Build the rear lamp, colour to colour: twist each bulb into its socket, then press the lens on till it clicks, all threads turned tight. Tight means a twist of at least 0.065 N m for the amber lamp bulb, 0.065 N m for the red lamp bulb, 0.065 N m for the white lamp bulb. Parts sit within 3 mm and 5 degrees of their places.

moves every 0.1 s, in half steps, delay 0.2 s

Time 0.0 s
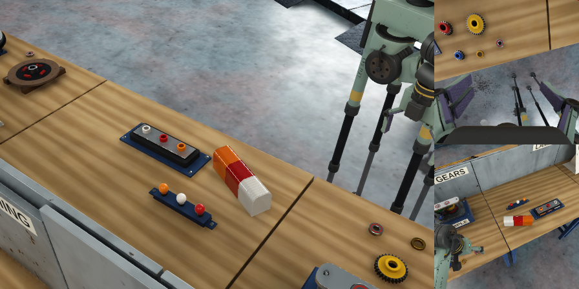C541 R612668452500600500437500578120e684645490

hold
B504499500
B514495500
B529490500
B543486500
B553483500
B558481500
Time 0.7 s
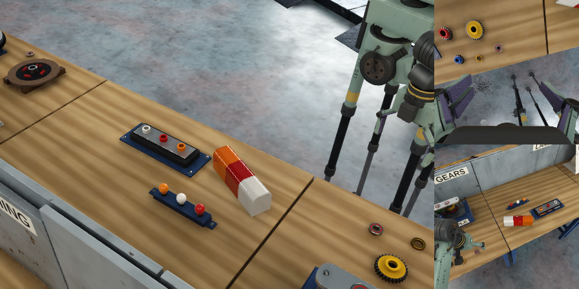C541 R605668449500600500437500578120e679645488

B560480500
B556481500
B549484500
B539487500
B525492500
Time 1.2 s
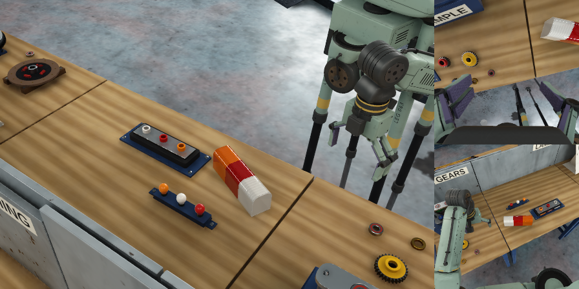C541 R576668438500600500437500578120e651645478

B511497500
hold
hold
hold
hold
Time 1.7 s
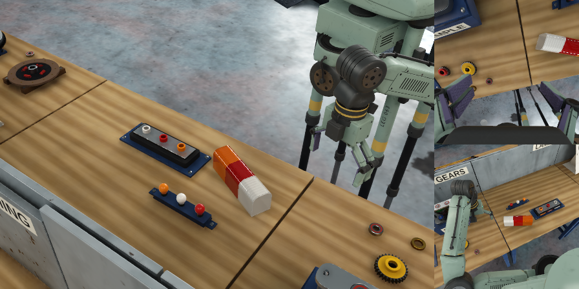C541 R567668434500600500437500578120e639644473

hold
hold
R482502504500500500460e495482504
R461506509500500500460e484466505
R435510514500498500460e466466492
R414512518500496500460e450478477
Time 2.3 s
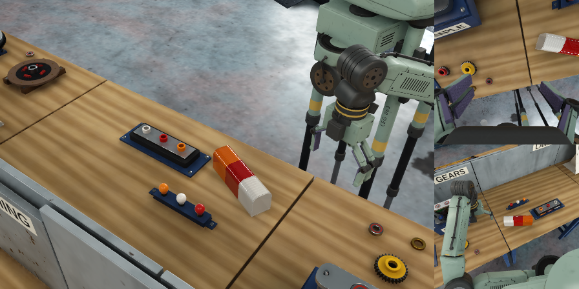C541 R566668435500600500437500578120e639643473

R400514520499494502460e437482468
R393516523499494502460e428498459
R392516524500494500460
R395516524500494500460
R395516524499494502500
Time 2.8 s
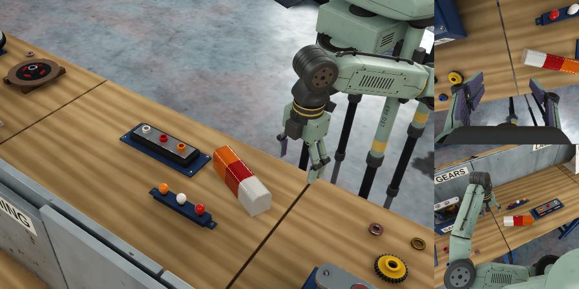C541 R544672440500600500434500576083e626638468

R396514522499494502500
R393516523500494503500e410490483
R393516523500494503500
R393516523499494502500
R393514523
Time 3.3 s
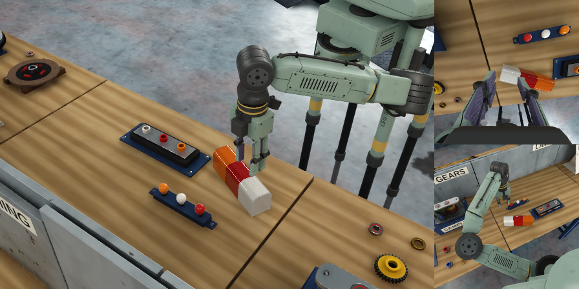C541 R517676446500600500430500572043e603636460

R393516523499496502500e403500500
R393516523499494502500e401502506
R396516522499494502500e400506510
R393518523502494501500e401512516
R397526521500494503500
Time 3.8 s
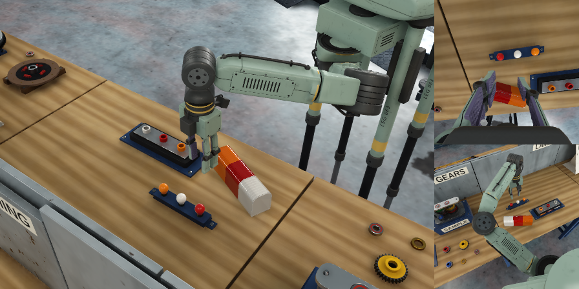C541 R489680452501600500427501569043e577636459

R406532520499494502500
R426542515499496502500
R450548510499496502500
R475544504
R490532500
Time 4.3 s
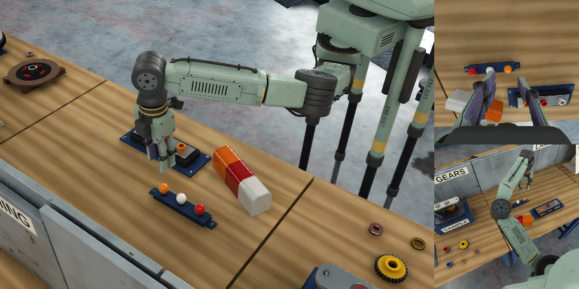C541 R464687457501600500424500565043e553641464

R498516499
hold
hold
hold
hold
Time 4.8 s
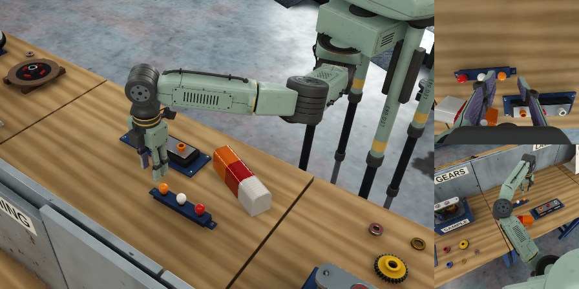C541 R461694458500600500423500564043e550645464

R506514502500500500493e507498498
R512532504e514504491
R518550503e522514484
R520560503e524522481
R520562503e520524483
R516558502e518524486
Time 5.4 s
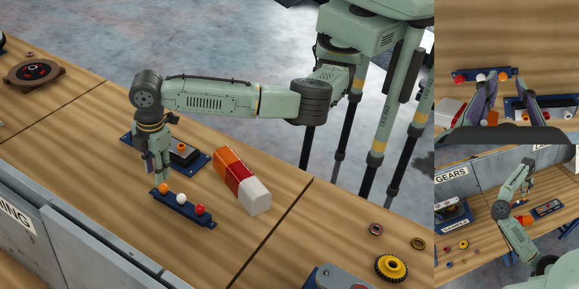C541 R463700458500600500423500564036e553646462

R509544502
R504530501
R500514500
hold
hold
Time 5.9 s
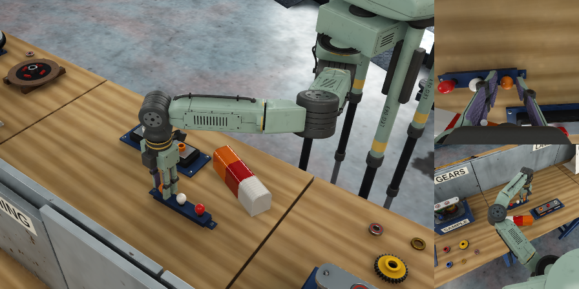C541 R466713459500600500423500564036e557652459

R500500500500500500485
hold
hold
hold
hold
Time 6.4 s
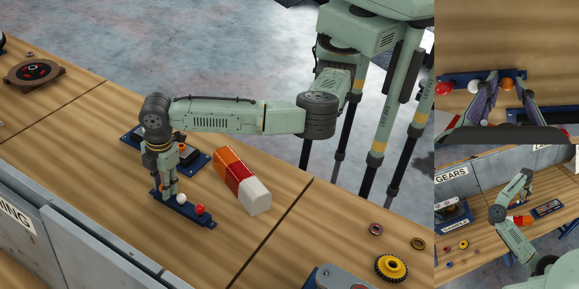C541 R466713459500600500423500564029e557652459

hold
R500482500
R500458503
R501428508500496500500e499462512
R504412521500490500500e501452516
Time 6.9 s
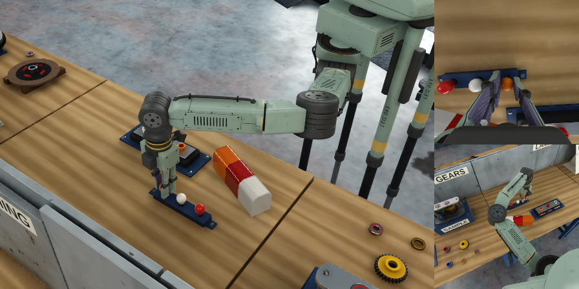C541 R466711459500600500423500564023e557652459

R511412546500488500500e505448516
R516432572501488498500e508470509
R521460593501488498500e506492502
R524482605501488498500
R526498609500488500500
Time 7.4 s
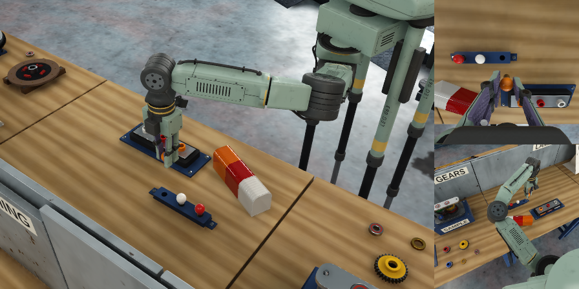C541 R469692470500600500418500557024e558642462

R524504605500488500500e497500500
R520520587501490498500e486522495
R514534565503492500500
R507536535
R504530518
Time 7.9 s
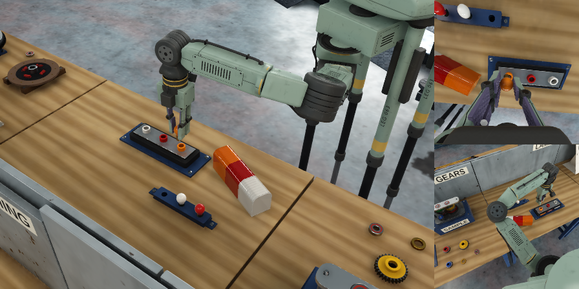C541 R475693495500600499413500549023e558642462

R501516506
hold
hold
hold
hold
R498508499
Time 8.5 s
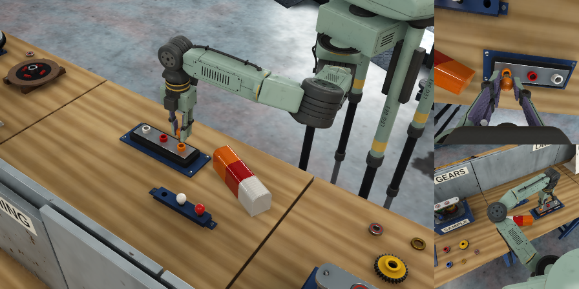C541 R475698499500600500412500548023e557645461

R498514499
R498518499
R500518500
R500518500
R500518500
R498516499
